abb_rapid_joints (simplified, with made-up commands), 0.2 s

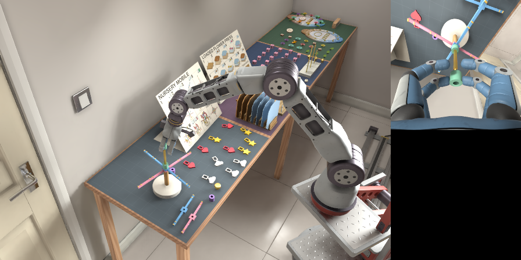R joints 42 36 85 2 44 -94, 782 -457 1038, 20 -16 -97, 63 77 1, 18, tips 18 -17 131, 18 17 131, -18 18 131, -18 -18 131. Torso joints 441. Base. Camera 1164 559 2047, -34 -68 -64, -89 45 0
MoveAbsJ [42.0,36.1,85.0,1.5,44.3,-93.6], v10, fine, tool0;
g_MoveTo 17.9;
Set_thumb [18.2,-17.1,130.9];
Set_index [18.4,16.8,130.8];
Set_middle [-18.4,17.5,130.5];
Set_ring [-18.4,-17.6,130.9];
Set_torso [441.2];
Set_base [0.0,0.0,0.0];

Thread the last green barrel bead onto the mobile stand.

MoveAbsJ [41.9,36.0,85.4,0.8,43.9,-93.2], v20, fine, tool0;
g_MoveTo 18.0;
Set_thumb [18.3,-17.0,130.9];
Set_index [18.4,17.1,130.9];
Set_middle [-18.4,13.8,129.5];
Set_ring [-18.4,-12.8,128.8];
Set_base [-0.1,0.1,0.0];
